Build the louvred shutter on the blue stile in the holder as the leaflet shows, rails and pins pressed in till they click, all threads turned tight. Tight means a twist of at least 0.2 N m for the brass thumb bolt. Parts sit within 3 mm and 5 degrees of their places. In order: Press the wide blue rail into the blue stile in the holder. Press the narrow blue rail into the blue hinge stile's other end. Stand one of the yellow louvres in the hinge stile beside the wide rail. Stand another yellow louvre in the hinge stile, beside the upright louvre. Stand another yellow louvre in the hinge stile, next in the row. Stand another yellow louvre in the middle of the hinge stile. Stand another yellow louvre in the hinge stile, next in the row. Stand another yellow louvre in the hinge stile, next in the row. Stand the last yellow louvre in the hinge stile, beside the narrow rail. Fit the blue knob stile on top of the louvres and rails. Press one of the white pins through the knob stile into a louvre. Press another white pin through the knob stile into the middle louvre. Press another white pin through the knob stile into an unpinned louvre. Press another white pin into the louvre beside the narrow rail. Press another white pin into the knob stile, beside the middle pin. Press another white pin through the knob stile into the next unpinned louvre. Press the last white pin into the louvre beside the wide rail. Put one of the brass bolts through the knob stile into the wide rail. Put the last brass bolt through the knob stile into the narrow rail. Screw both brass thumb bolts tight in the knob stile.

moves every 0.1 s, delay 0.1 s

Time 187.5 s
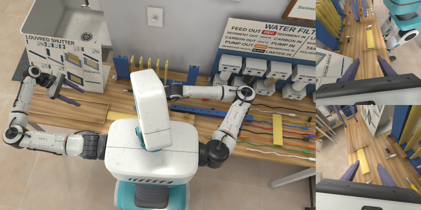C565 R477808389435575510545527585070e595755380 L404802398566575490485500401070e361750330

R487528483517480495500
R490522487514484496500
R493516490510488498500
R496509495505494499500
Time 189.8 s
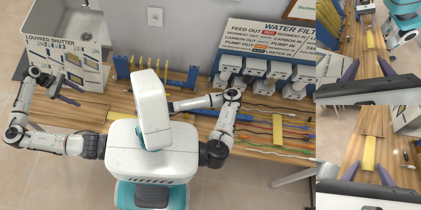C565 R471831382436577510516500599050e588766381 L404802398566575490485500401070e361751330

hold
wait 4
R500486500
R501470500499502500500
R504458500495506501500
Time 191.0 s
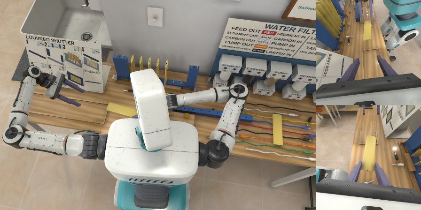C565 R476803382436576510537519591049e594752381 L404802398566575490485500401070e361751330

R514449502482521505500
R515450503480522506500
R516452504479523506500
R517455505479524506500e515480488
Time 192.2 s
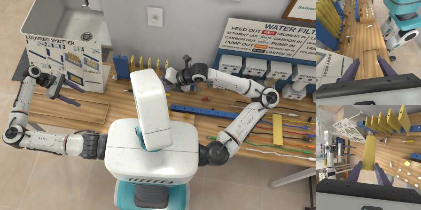C565 R497757391430570510567571477049e614735366 L404802398566575490485500401070e361750330

R519495515478523506500
R519500517477522506500
R519504518477522506500
R519509519477522506500e510505488
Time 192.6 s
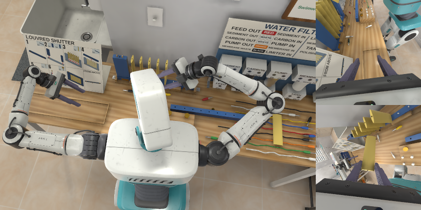C565 R505755398428568510547559434049e618737361 L404802398566575490485500401070e361750330

R520513520477522506500e510504487
R520517521477522506500
R520522522477522505500
R520527524477521505500
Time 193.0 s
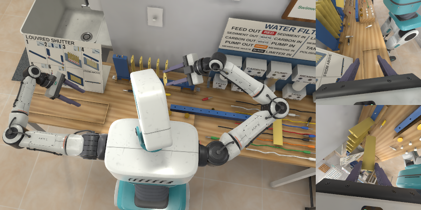C565 R514762407426566511515533407049e622740356 L404802398566575490485500401070e361751330

R520530526478520505500
R518527530482516505500
R515523534488512503500
R511516537493507501500
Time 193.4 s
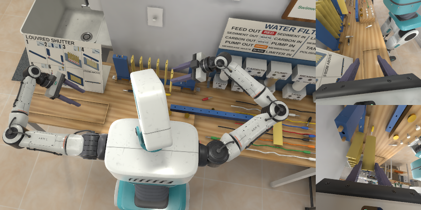C565 R522775421424564511486501401049e622745357 L404802398566575490485500401070e361751330

R508510537
R506506531
R504504523
R502501512
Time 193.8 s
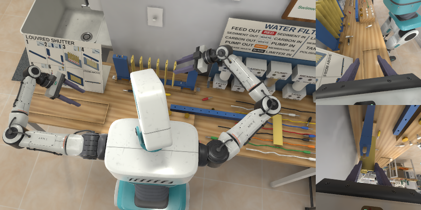C565 R525778435424564511484498401049e616747364 L404802398566575490485500401070e361751330

hold
hold
R500500500
hold
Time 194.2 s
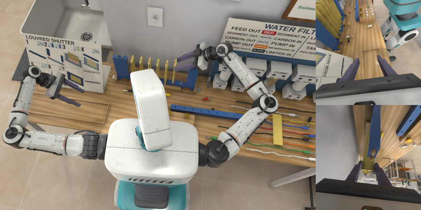C565 R525778436424564512484499401049e616747365 L404802398566575490485500401070e361751330

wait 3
R501501499
R501503499
R500504500
R500505500
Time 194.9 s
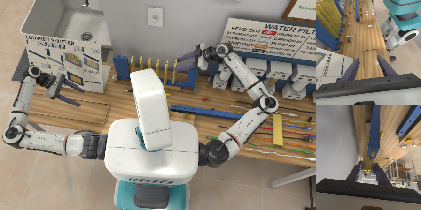C565 R525779435424564512484499401049e616747365 L404802398566575490485500401070e361751330

R500505500
R500505500
R500505500
R500506500
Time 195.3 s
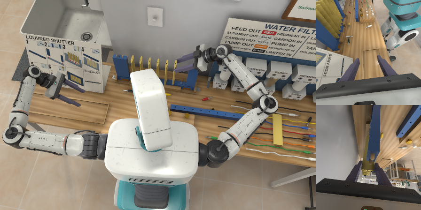C565 R525781435424564512484499401049e616748364 L404802398566575490485500401070e361751330

R500505500
R500504500
hold
hold
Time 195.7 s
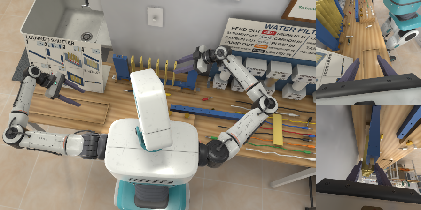C565 R525783435424564512484499401049e616749364 L404802398566575490485500401070e361751330

hold
R500500500500500500521
hold
hold
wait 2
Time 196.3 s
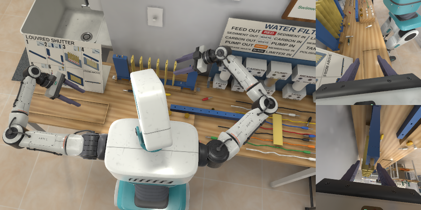C565 R525783435424564512484499401070e616749364 L404802398566575490485500401070e361751330

hold
hold
hold
hold
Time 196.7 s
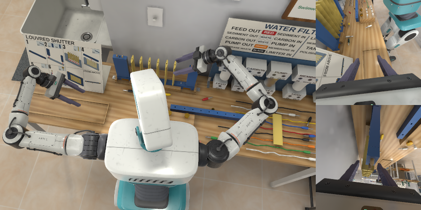C565 R525783435424564512484499401070e616749364 L404802398566575490485500401070e361751330

hold
R504485499e502491498
R507471497499501501500e503486498
R506467492498503502500e506487493
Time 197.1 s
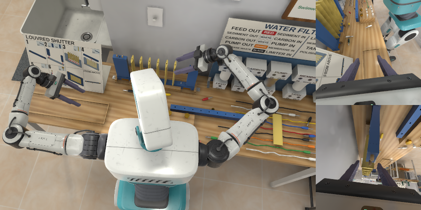C565 R527777435424564512483499401070e617746364 L404802398566575490485500401070e361750330

R503470484496505503500e511490486
R502471472493509507500e518494476
R501474460489513510500e524496464
R506476455485516513500
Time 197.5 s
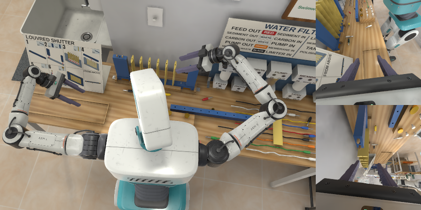C565 R528764423420558516471486405070e624742353 L404802398566575490485500401070e361750330

R512479455481519515500
R520484459479520516500
R525489465477520516500
R530494471476519516500
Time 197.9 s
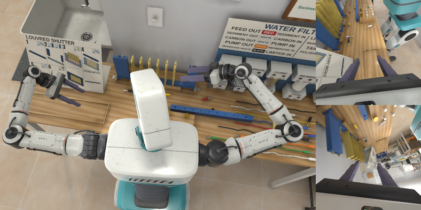C565 R538757404415545527451447431070e635743328 L404802398566575490485500401070e361750330

R534498475476519516500
R537502479476519516500
R539505482476519515500
R541508484476518515500
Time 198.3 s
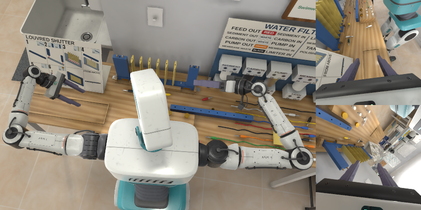C565 R552757397414537536451420466070e636744302 L404802398566575490485500401070e361750330

R542511485476518515500e491501455
R543513487476519515500
R544514488476519515500
R545517489477519515500
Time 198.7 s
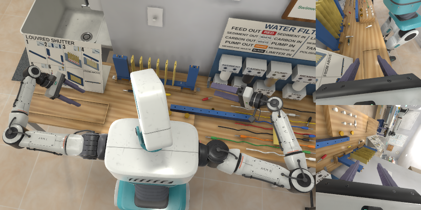C565 R571762391419533548468406511070e631743284 L404802398566575490485500401070e361750330

R546519489477520515500
R546520489477520515500
R546522489478521515500e487490479
R546523488479521515500e488491482
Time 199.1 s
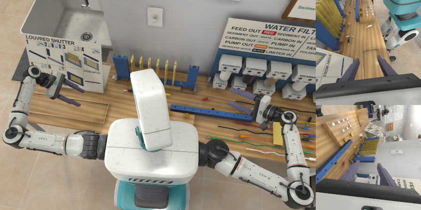C565 R591771386428534560499412548070e625739272 L404802398566575490486500401070e361751330

R546524487480522516500e489488486
R546526487480523516500e490487488
R546527486481524515500
R546527485482524515500
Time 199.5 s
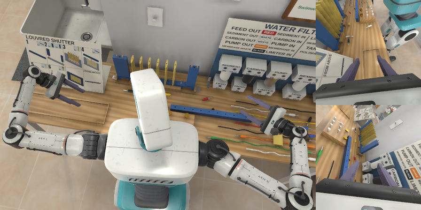C565 R612782381442538572539434565070e621733267 L404802398566575490485500401070e361750330

R546528484483525516500
R546530482485526515500
R545531480486527515500
R543531478487528515500e493494494
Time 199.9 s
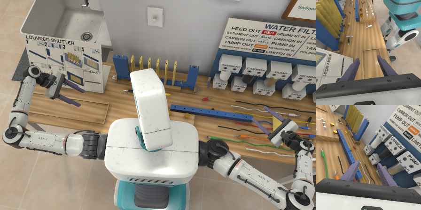C565 R632795373463545581575463555070e618729265 L404802398566575490485500401070e361750330

R543531476488529514500e493497493
R542532474490530513500e494498494
R541532473492530513500e495498495
R538531472493529511500e495502494
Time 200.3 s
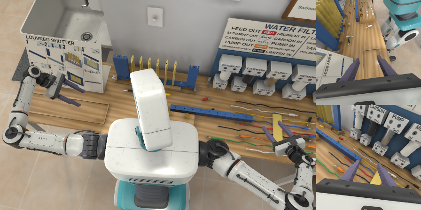C565 R650809362490552585597488519070e615728262 L404802398566575490485500401070e361750330

R533528473495526509500
R525523477497521507500
R518517483498516505500
R509509491498509502500
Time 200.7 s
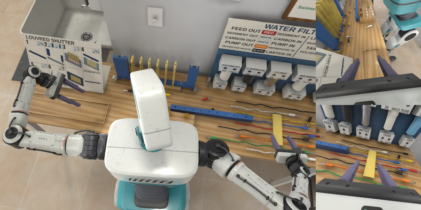C565 R662819352511557582599500487070e613731259 L404802398566575490485500401070e361750330

R503503497
R500500500500500500500
hold
hold
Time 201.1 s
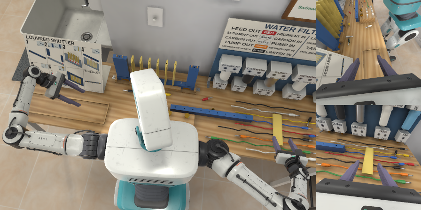C565 R663820352513557581599500484070e613731259 L404802398566575490485500401070e361750330

R501507500
R501515499
R501519499
R501518499
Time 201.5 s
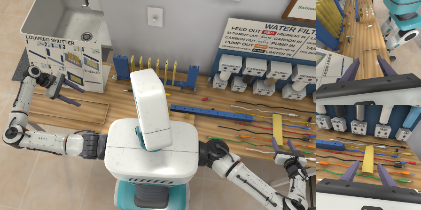C565 R663825351512557581599500485070e614735259 L404802398566575490485500401070e361750330

R501515500
R500512500
hold
R500502500
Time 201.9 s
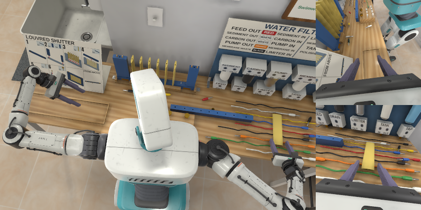C565 R663830351513557581599500485070e615739260 L404802398566575490485500401070e361750330

hold
hold
R500500500500500500468
hold
R500500499
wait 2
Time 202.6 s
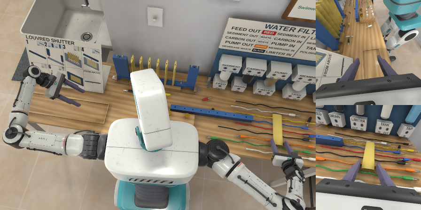C565 R663830351513557581599500485049e615739260 L404802398566575490485500401070e361750330

hold
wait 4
R499486501
R498472502499499499500
R492467509497494494500
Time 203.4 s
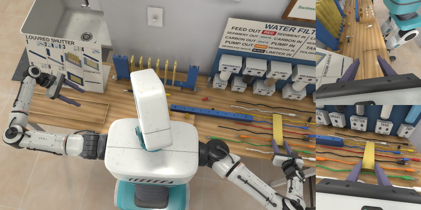C565 R663824351513558580599499485049e615734259 L404802398566575490485500401070e361750330

R485469517496488489500
R478469526494482484500
R472470531493478481500
R469471533493475479500
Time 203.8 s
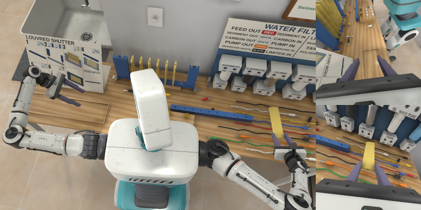C565 R655812360508562578598480506049e614720264 L404802398566575490485500401070e361750330

R468472532494474479500
R468473531495474480500
R468473530495473480500
R468474529496473480500e498478519
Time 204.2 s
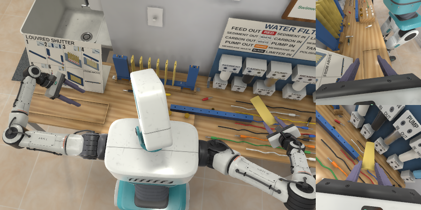C565 R641801373499569573577454544049e614706273 L404802398566575490485500401070e361750330

R467475528497472481500
R468476527498472482500
R468478526498471482500
R467479525499471483500
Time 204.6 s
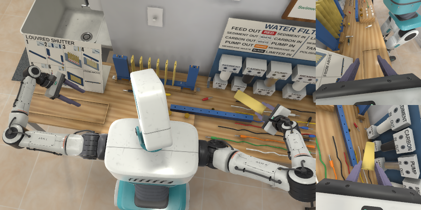C565 R627790385490574566536441572049e612698282 L404802398566575490485500401070e361750330

R466479524499471484500
R467480523500470484500
R467482521501470485500
R467483520502470486500
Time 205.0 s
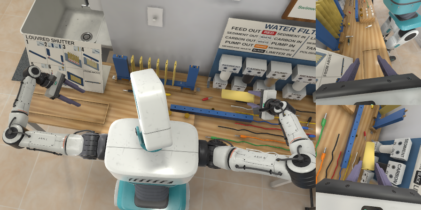C565 R612782395482579558485439578049e613694290 L404802398566575490485500401070e361750330

R466483519503469486500
R466485518503469487500
R466486518504469488500
R466487516504469489500
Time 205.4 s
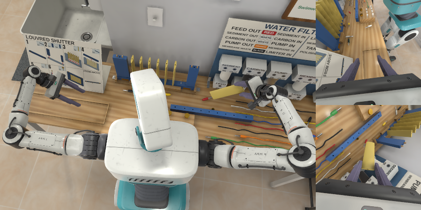C565 R597775403473582550440445558049e617696299 L404802398566575490485500401070e361750330

R465488515505469489500
R465489514506468490500
R465489513506468491500
R465490511507468492500
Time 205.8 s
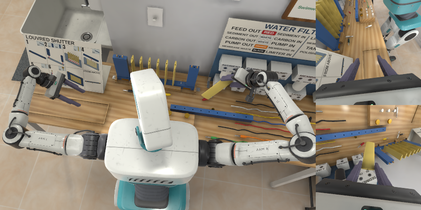C565 R582770409465584541412455518049e621699310 L404802398566575490485500401070e361750330

R465492510508468492500
R465493510508468493500
R464493509508468494500
R464494507509467495500
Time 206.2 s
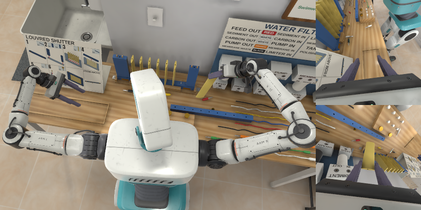C565 R567766413458585531411467469049e621700324 L404802398566575490485500401070e361750330

R464496506510467496500
R464497505510468497500
R464498504511468497500
R464499503512469498500
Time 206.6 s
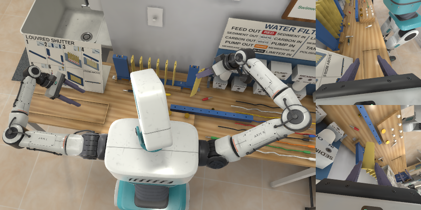C565 R549765415450584519440482422049e618701336 L404802398566575490485500401070e361750330

R466500502511470499500
R471501503510474500500
R478504506508479500500
R487510513506485501500
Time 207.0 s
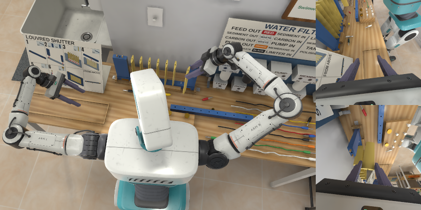C565 R537765416445583512472495404049e614703347 L404802398566575490485500401070e361750330

R494515522504490501500
R501519529503495500500
R506521532
R507518528
